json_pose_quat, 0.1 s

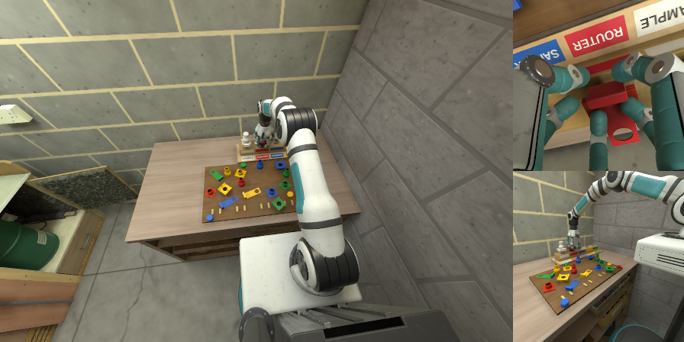R 755 44 123, 2 0 -100, 95 31 2, 40, tips 0 -27 146, 31 -10 146, 18 25 146, -15 22 146, -27 -9 146. Base. Head -7 54. Camera 16 178 876, 58 -7 -81, -12 -99 0
{"arm": {"position": [0.755, 0.044, 0.123], "rotation": [0.008, 0.586, 0.811, 0.007], "gripper": 0.040, "thumb": [0.000, -0.027, 0.146], "index": [0.031, -0.010, 0.146], "middle": [0.018, 0.025, 0.146], "ring": [-0.015, 0.022, 0.146], "little": [-0.027, -0.009, 0.146]}, "base": [0.000, 0.000, 0.000], "head": [-0.120, 0.948]}

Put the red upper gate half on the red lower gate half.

{"arm": {"position": [0.755, 0.044, 0.124], "gripper": 0.038, "index": [0.026, -0.008, 0.147], "middle": [0.016, 0.022, 0.147], "ring": [-0.016, 0.022, 0.147], "little": [-0.026, -0.008, 0.147]}}
